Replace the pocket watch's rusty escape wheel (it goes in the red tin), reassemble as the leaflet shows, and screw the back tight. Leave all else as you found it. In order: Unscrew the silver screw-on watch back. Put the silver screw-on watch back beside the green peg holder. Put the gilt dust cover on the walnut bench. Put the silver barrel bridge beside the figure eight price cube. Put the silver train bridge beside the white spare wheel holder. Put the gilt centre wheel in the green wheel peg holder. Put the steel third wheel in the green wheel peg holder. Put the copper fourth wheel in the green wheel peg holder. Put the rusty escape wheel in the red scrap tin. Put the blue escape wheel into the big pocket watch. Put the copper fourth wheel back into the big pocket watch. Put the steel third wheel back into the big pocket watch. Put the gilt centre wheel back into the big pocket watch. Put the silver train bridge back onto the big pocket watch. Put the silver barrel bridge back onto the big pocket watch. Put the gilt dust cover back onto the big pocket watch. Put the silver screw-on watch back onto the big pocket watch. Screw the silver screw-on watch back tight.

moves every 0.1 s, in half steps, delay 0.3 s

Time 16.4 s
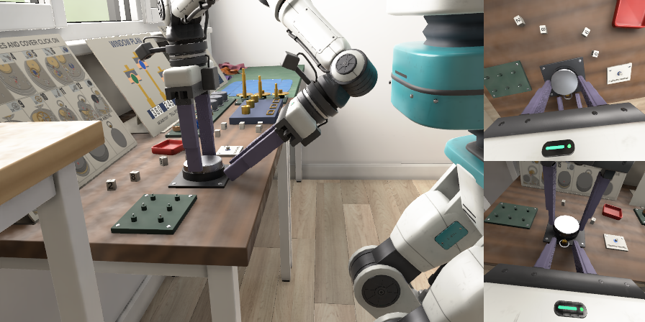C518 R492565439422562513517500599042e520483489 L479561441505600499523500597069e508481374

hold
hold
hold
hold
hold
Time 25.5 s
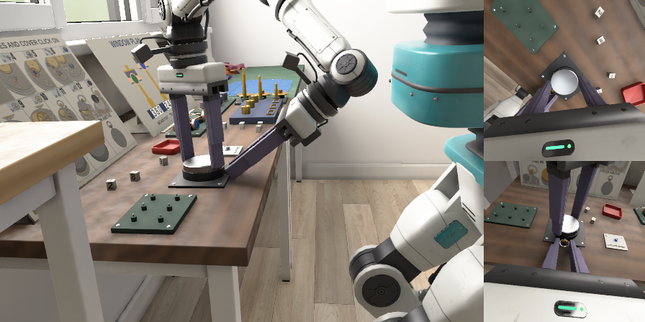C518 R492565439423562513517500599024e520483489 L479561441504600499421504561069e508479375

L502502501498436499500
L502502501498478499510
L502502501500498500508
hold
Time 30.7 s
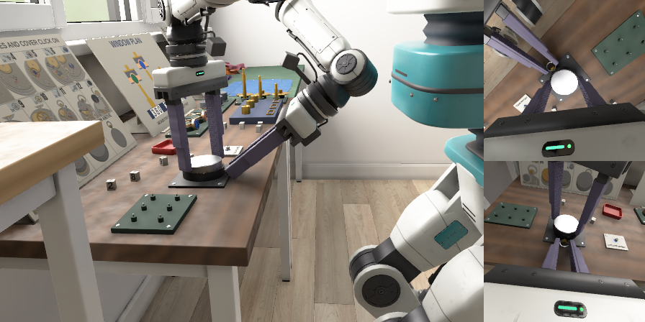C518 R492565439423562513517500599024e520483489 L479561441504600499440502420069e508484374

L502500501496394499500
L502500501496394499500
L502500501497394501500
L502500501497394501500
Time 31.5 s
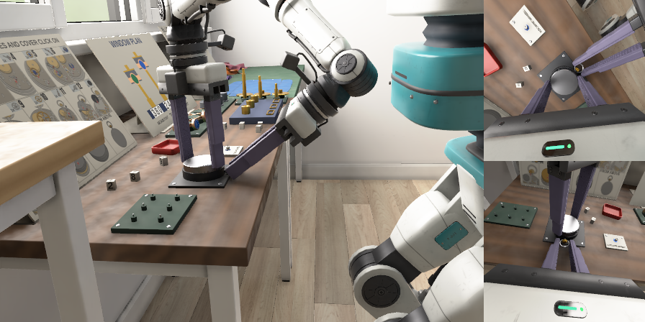C518 R492565439423562514517500599024e520483489 L479561441504600499575496434069e508483374

L502500501496394499500
L502500501494394501500
L502500501494394501500e499490504
L502500501497396501500
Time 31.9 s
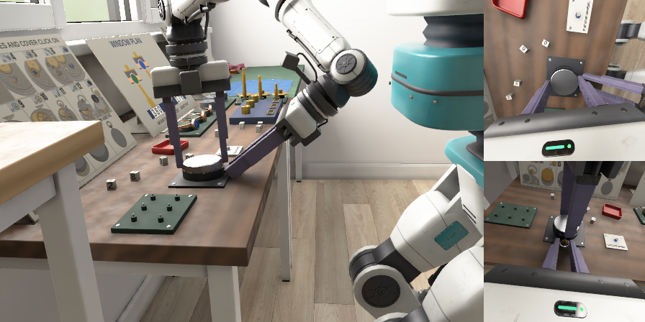C518 R492565439423562514517500599024e520483489 L479561441504600499598496518069e508482374

L502500501497396501500
L502500501496394499500
L502500501496394499500
L502500501496394499500
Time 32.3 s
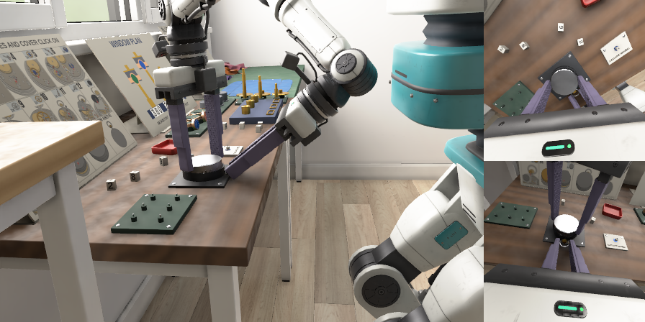C518 R492565439423562513517500599024e520483489 L479561441504600499556499583069e508481374

L502500501496394499500
L502500501496394499500
L503500499494394501500
L503500499496402502500e500490500
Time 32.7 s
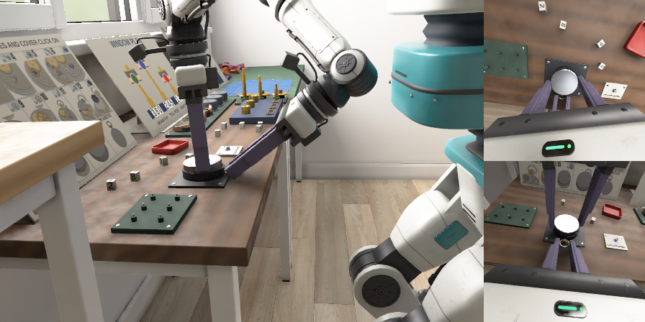C518 R492565439423562514517500599024e520483489 L479561441504600499479502598069e508480375

L500492500497440501500
L500486500
L500488500501496498500
L500494500
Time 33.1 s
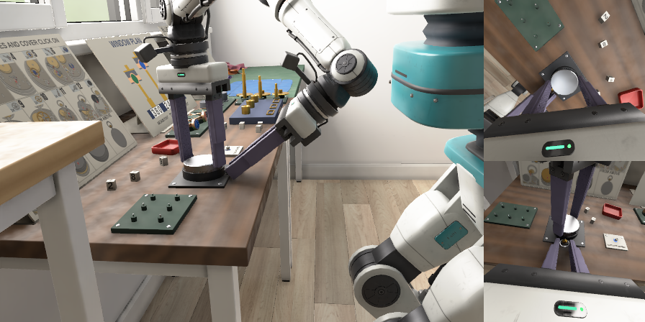C518 R492565439423562513517500599024e520483489 L479561441503600499416503555069e508479375

hold
hold
hold
L500486500500502500500
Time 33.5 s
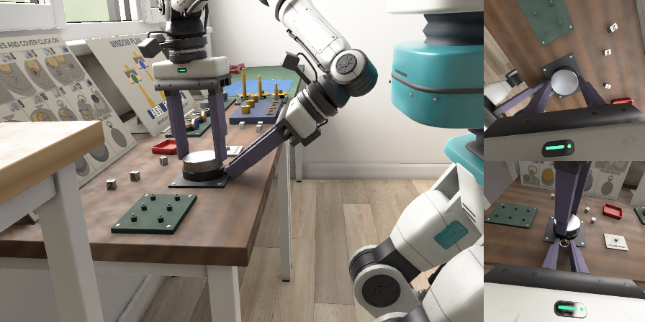C518 R492565439422562513517500599024e520483489 L479559441504600499411504546069e508478374

L497474498500506500500
L488478492500516500500
L480492487500526500500
L475498483502532501500
L475500480502536501500
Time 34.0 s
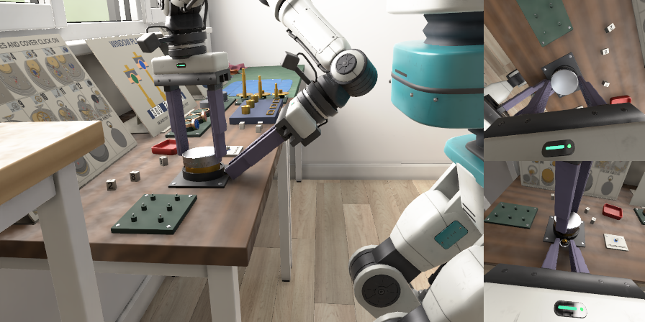C518 R492565439423562513517500599024e520483489 L479557441504600500412504547069e508476374

L475498480502538501500
L473500479502536501500
L473500479502536501500
L473500479501538503500
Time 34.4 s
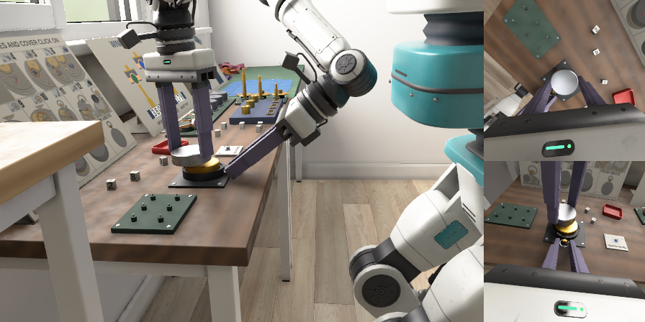C518 R492565439422562513517500599024e520483489 L474555437504600499426503567069e508477373

L474500482501538503500
L474500482502536501500
L475500480502536501500
L475498480502538501500
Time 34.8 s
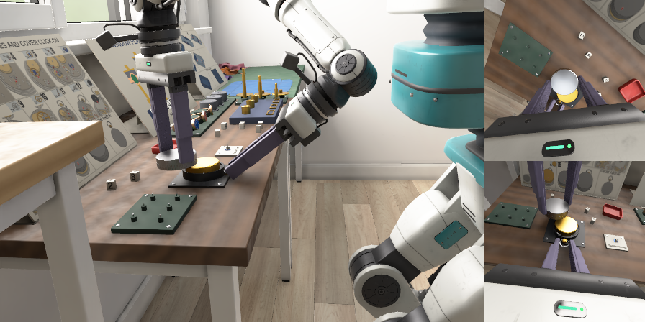C518 R492565439422562513517500599024e520483489 L468555433503600499448502585069e508478372

L474498482502538501500
L474500482499538502500
L474500482499538502500
L474498482502538501500
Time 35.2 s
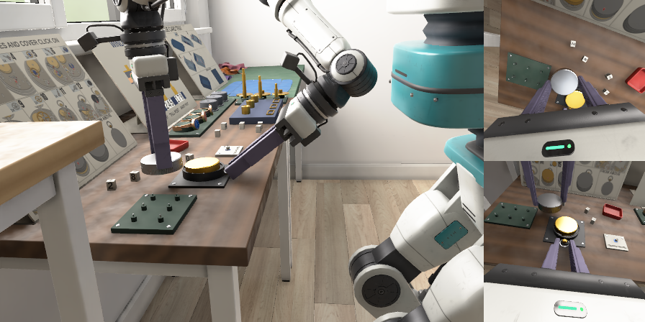C518 R492565439422562513517500599024e520483489 L462555429502600500474501597069e508479372

L475498480502536501500
L473500479501536503500
L475500480499538502500
L475500480499538502500
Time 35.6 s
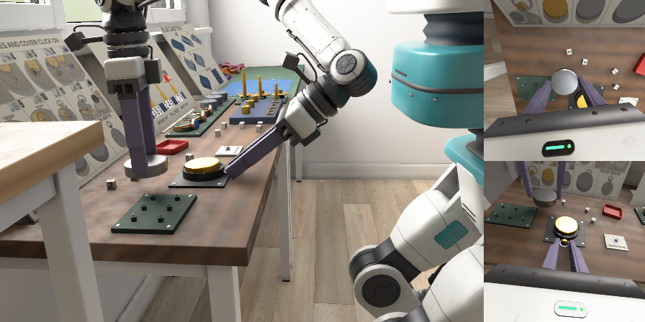C518 R492565439422562513517500599024e520483489 L456555425502600500503500600069e508480373

L472500481502538501500
L472500481502538501500
L475500480499536502500
L475504483499534502500
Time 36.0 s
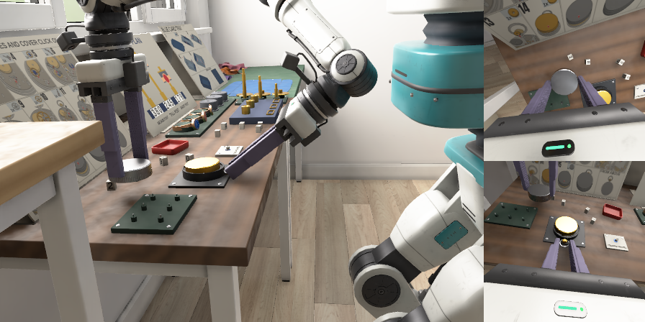C518 R492565439422562513517500599024e520483489 L450555421501600499531500595069e508481374

L480516487501528503500
L485528490501520503500
L493532493500512500500
L497528501
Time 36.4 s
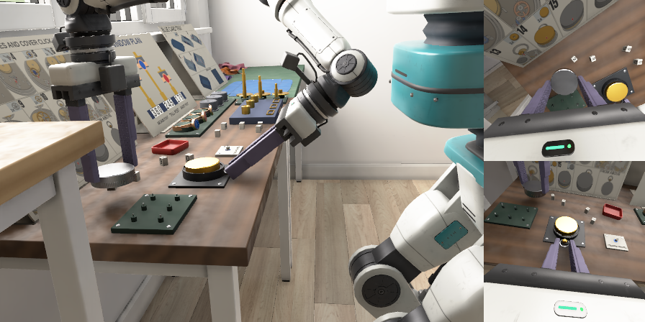C518 R492565439422562513517500599024e520483489 L445556417500600500556500583069e508482377

L499522502
L500516500
hold
L500502500500500500515
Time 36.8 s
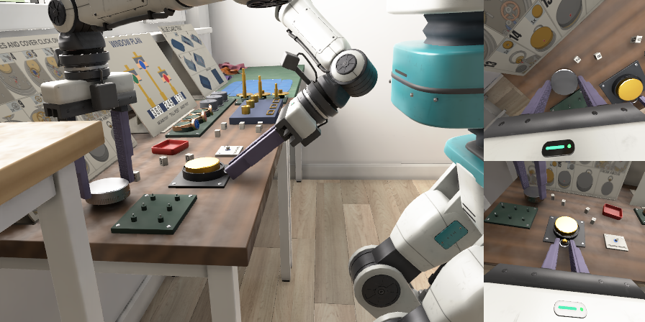C518 R492565439422562513517500599024e520483489 L443562416500600500564500577069e508486379

hold
hold
hold
hold
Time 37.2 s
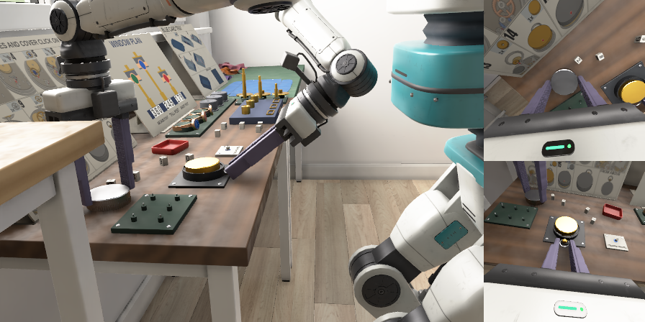C518 R492565439422562513517500599024e520483489 L442564416500600500564500577069e508487379

hold
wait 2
L500488500
L500476500
L503464502500504500500
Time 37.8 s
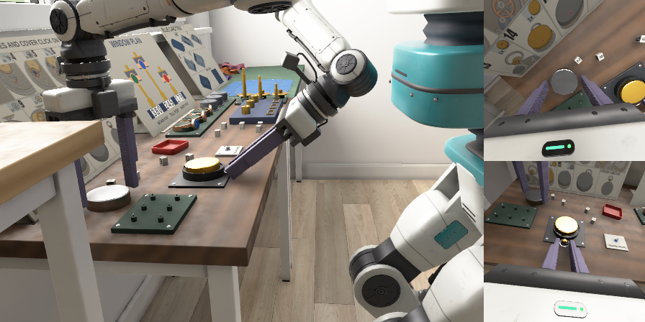C518 R492565439422562513517500599024e520483489 L443564416500600500564500577084e508487379

L510462507500508500490
L523470516500518500500
L535482524499528497500
L541494528499534497500
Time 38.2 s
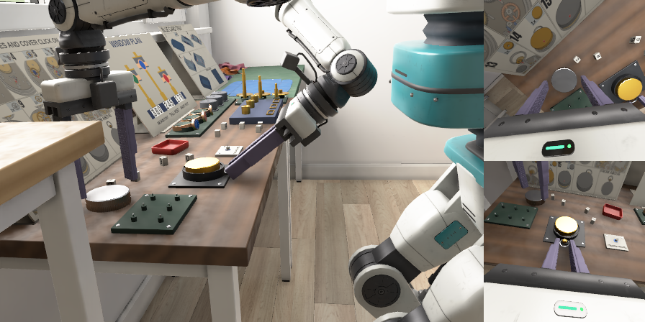C518 R492565439422562513517500599024e520483489 L443560416500600500565500576084e507484378

L542498531499536497500
L544500532501536498500
L544500532501536498500
L542500531501536496500e502492497
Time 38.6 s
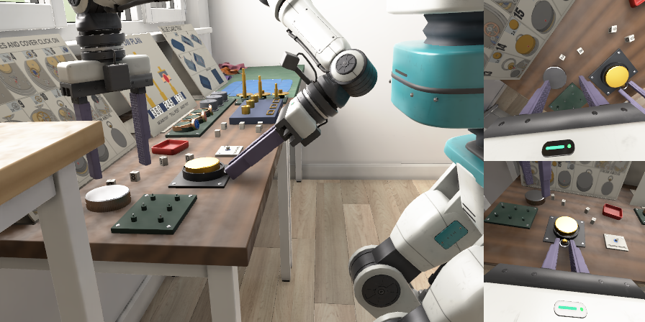C518 R492565439422562513517500599024e520483489 L450555420500600500578500563074e508481374

L544500532501534496500
L544500532501534498500
L545502530501536498500
L542500531502536497500
